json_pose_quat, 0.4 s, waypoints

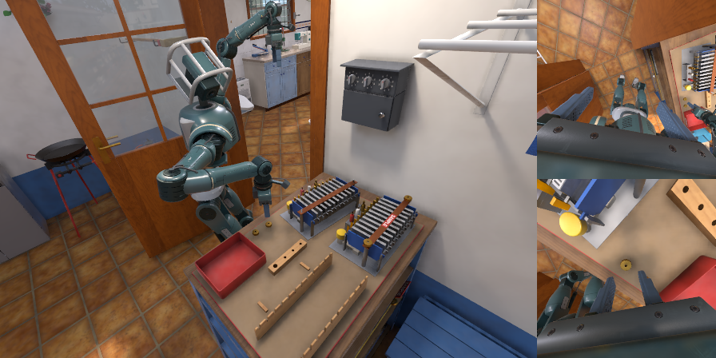R 232 -405 1003, 0 0 -100, -8 -100 -1, 41. L 396 130 1448, 0 0 -100, 0 -100 0, 110. Base. Camera 191 -1169 1683, 7 82 -57, 99 -14 -9
{"right": {"position": [0.232, -0.405, 1.003], "rotation": [0.002, -0.999, 0.042, -0.002], "gripper": 0.041}, "left": {"position": [0.396, 0.130, 1.448], "rotation": [0.001, 1.000, 0.000, 0.000], "gripper": 0.110}, "base": [0.000, 0.000, 0.000]}

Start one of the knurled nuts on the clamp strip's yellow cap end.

{"right": {"position": [0.232, -0.404, 0.931], "rotation": [-0.002, -0.999, 0.038, 0.004]}, "left": {"position": [0.396, 0.131, 1.448]}}
